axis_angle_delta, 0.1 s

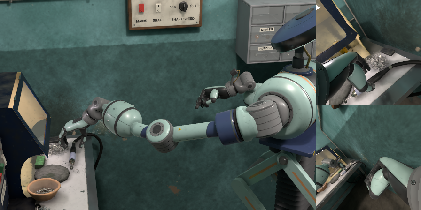R 448 -26 169, 19 85 -49, 95 -28 -12, 0, tips 21 44 80, 17 48 125, 6 43 74, -10 40 66. L 799 334 48, 13 2 -99, -82 -56 -12, 41, tips 15 -19 124, 21 -75 125, 4 -75 126, -12 -76 122. Camera -557 1629 1015, 54 -74 -40, -81 -59 -1

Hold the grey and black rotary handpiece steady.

right rotation: -0.35 -0.89 0.27 0.1; thumb: 0.0 0.0 0.0; index: 0.0 0.1 0.0; middle: 0.0 0.0 0.0; ring: 0.0 0.0 0.0
left position: 0.2 0.0 -0.5; rotation: -0.28 0.92 0.27 1.3; gripper: 4.1; thumb: 0.0 0.0 0.0; index: 0.0 0.0 0.0; ring: 0.0 0.0 0.0
